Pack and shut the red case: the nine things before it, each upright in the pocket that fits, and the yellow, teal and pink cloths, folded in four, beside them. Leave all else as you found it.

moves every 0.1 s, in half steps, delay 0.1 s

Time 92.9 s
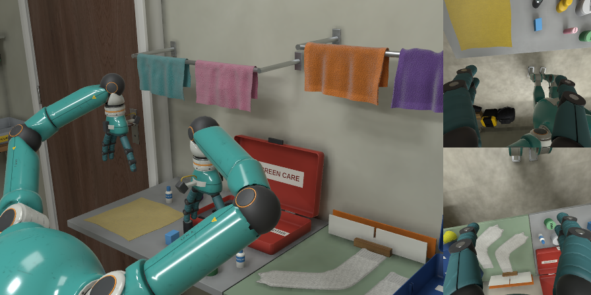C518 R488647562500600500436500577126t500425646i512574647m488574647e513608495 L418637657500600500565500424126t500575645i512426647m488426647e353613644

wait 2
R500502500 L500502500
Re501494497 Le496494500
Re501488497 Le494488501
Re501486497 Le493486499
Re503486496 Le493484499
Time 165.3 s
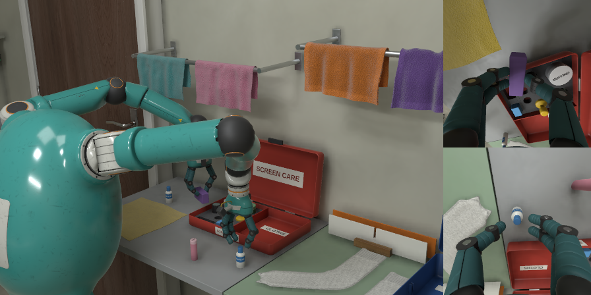C518 R507688619500600500426500567038t500472646i512527647m488527647e505590556 L475684709500600500589500545021t500519645i512481646m488481646e408594714

L510500441500466500500
L510500441499466498500
L510504444499468498500
L508522449498474501500
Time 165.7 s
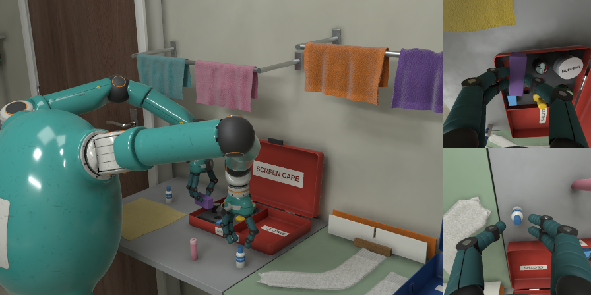C518 R507688619500600500426500567038t500472646i512527647m488527647e505590556 L478684696500600500575500566021t500519645i512481646m488481646e412591707

L508538458498482501500
L504540478500490500500
L502528495
L500516500
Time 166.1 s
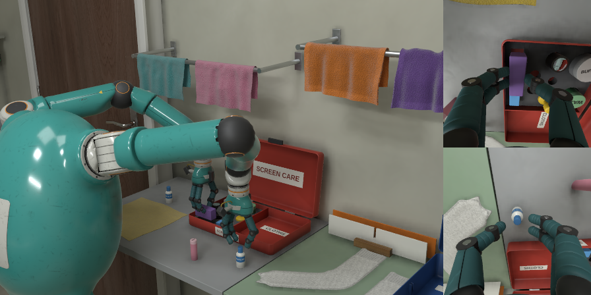C518 R507688619500600500426500567038t500472646i512527647m488527647e505590556 L479690689500600500567500574021t500519645i512481646m488481646e415595702

hold
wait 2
L498500501
L496502502
L497504504500502500500
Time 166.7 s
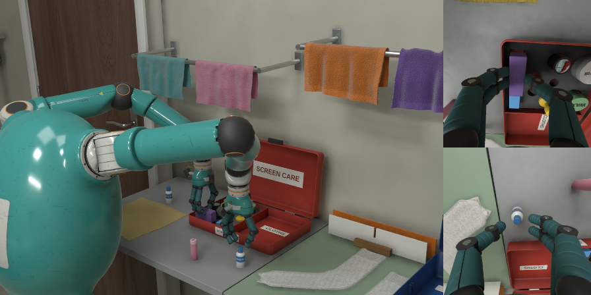C518 R507688619500600500426500567038t500472646i512527647m488527647e505590556 L479692689500600500567500574021t500519645i512481646m488481646e416596702

L497504504
L498504501
L498506501
L500506500
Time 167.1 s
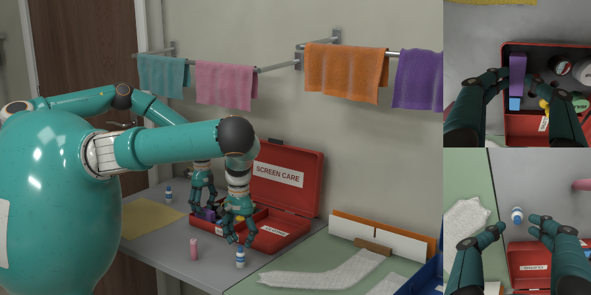C518 R507688619500600500426500567038t500472646i512527647m488527647e505590556 L478693689500600500567500574021t500519645i512481646m488481646e415597702

L500506500
L499508498
L500500500
hold
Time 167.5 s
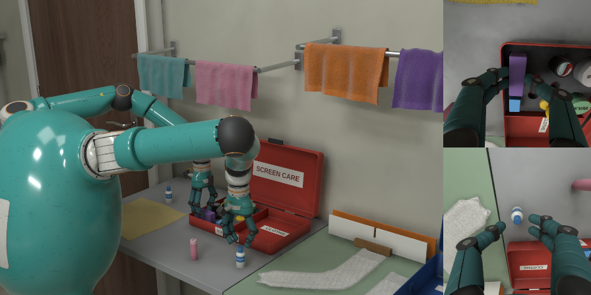C518 R507688619500600500426500567038t500472646i512527647m488527647e505590556 L478694689500600500567500574021t500519645i512481646m488481646e416597702

hold
hold
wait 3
L499500498
hold
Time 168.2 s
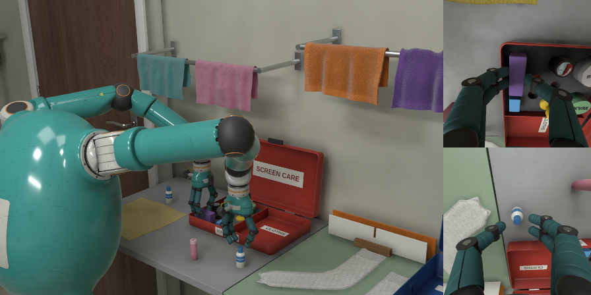C518 R507688619500600500426500567038t500472646i512527647m488527647e505590556 L478694689500600500567500574021t500519645i512481646m488481647e416597702

L499500498
L499502498
L500504500
L500506500
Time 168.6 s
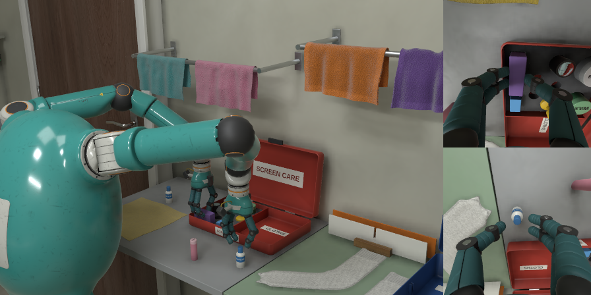C518 R507688619500600500426500567038t500472646i512527647m488527647e505590556 L478694689500600500567500574021t500519645i512481646m488481647e416597702

hold
L500504500
hold
hold
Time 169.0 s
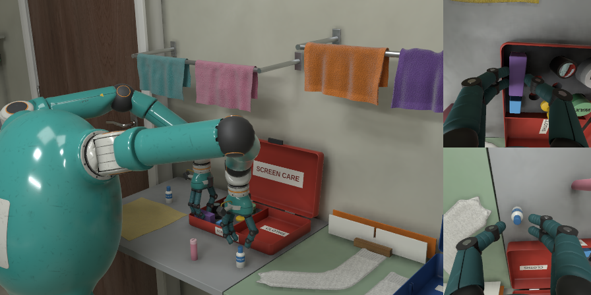C518 R507688619500600500426500567038t500472646i512527647m488527647e505590556 L478695689500600500567500574021t500519645i512481646m488481647e416598702

hold
Lt500494498i500505498m500505498
Lt500499500i500501500m500501500
L503500501t500501500i500499500m500499500
Lt500502500i500498500m500498500
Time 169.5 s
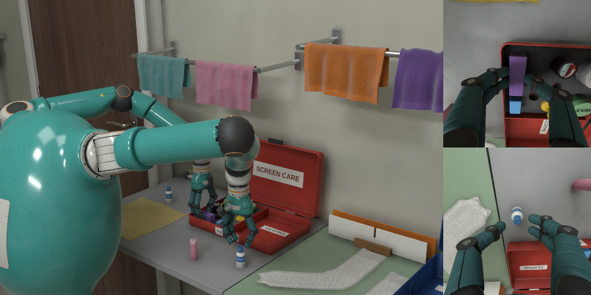C518 R507688619500600500426500567038t500472646i512527647m488527647e505590556 L478695689500600500567500574023t500520645i512480647m488480647e416598702

L500500500i500498500m500498500
hold
Lt500501500
hold
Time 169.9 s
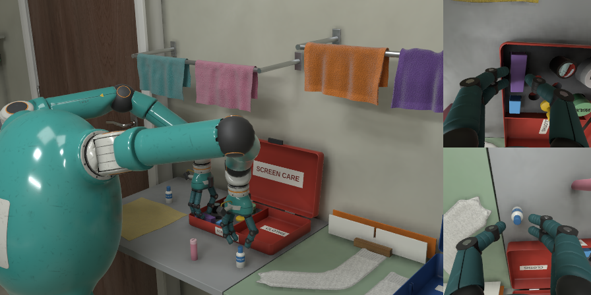C518 R507688619500600500426500567038t500472646i512527647m488527647e505590556 L478695689500600500567500574026t500522645i512478647m488478647e416598702

Lt500501500
hold
L500498500t500501500i500499500m500499500
L500488500t500501500
L497474504t500502500i500498500m500498500
L487464518
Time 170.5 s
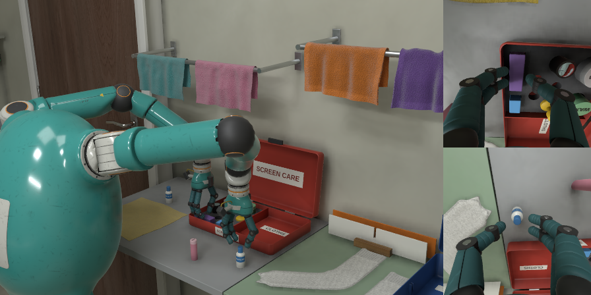C518 R507688619500600500426500567038t500472646i512527647m488527647e505590556 L478695689500600500567500574028t500523645i512478647m488478647e416597702

L474460538t500502500i500498500m500498500
L462470557t500502500
L454484568t500502500i500498500m500498500
L449490573501498502500
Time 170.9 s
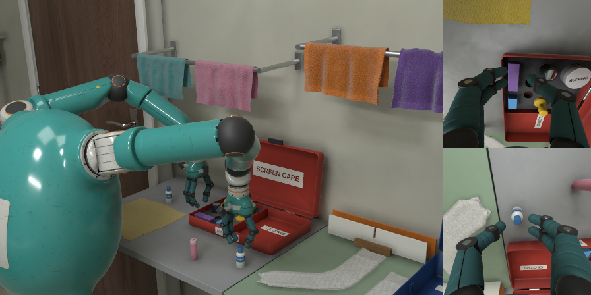C518 R507688619500600500426500567038t500472646i512527647m488527647e505590556 L473687697500600500567500574033t500526645i512476647m488476647e410589709

L449490573t500502500i500498500m500498500
R500506500 L449492573
R500512500t500501500i500499500m500499500 L450494574
R501518502 L453496575
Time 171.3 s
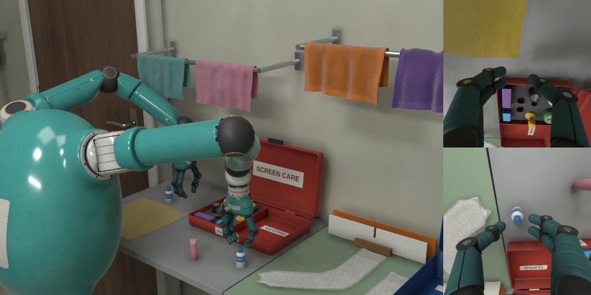C518 R507688619500600500426500567038t500472646i512527647m488527647e505590556 L463685710500600500567500575036t500527645i512474647m488474647e401585719

R503524501 L456498576
R502528499500498500500t500501500i500499500m500499500 L457500578
R500526500 L457500578
R500526500t500505499i500496499m500497499 L457500575e462500526
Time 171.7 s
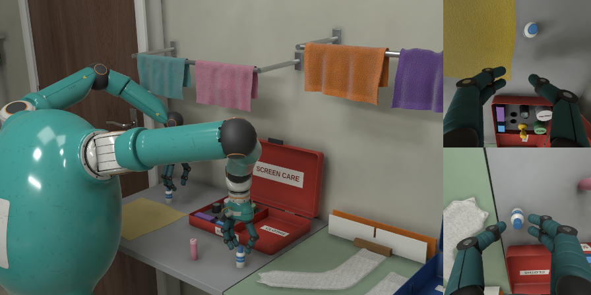C518 R508693619500600500426500567036t500473646i512526647m488526647e506592558 L452684729500600500567500575037t500528646i512473647m488473647e390584728

R501526502t500502500i500498500m500498500 L463500568
R501522502t500504499i500497499m500498499 L478510545502500499500
R502516499t500499500i500499500m500499500 L489520519
Rt500499500i500501500 L498514505
